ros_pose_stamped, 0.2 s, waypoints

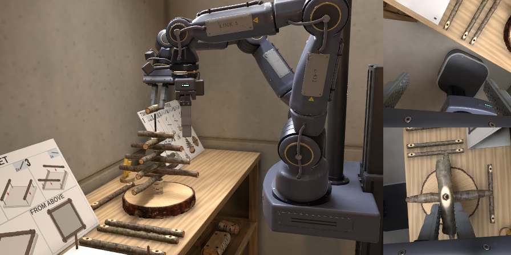R 536 7 344, 2 36 -93, 100 -7 0, 20. L 331 330 342, 0 0 -100, 34 -94 0, 110. Base. Camera 29 1238 535, 30 -93 -20, -95 -30 -2
right_pose: {position: {x: 0.5364, y: 0.0074, z: 0.3435}, orientation: {x: -0.718, y: -0.671, z: -0.134, w: 0.126}}
right_gripper: {position: 0.0201}
left_pose: {position: {x: 0.3315, y: 0.3301, z: 0.3420}, orientation: {x: -0.985, y: -0.172, z: 0.000, w: 0.000}}
left_gripper: {position: 0.1100}
base: {forward: 0.0000, left: 0.0000, turn_left: 0.000}

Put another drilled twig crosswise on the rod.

right_pose: {position: {x: 0.5360, y: 0.0068, z: 0.3298}, orientation: {x: -0.718, y: -0.671, z: -0.134, w: 0.126}}
right_gripper: {position: 0.0003}
left_pose: {position: {x: 0.3311, y: 0.3300, z: 0.3421}, orientation: {x: -0.985, y: -0.172, z: 0.000, w: 0.000}}
base: {forward: -0.0001, left: 0.0000, turn_left: 0.000}
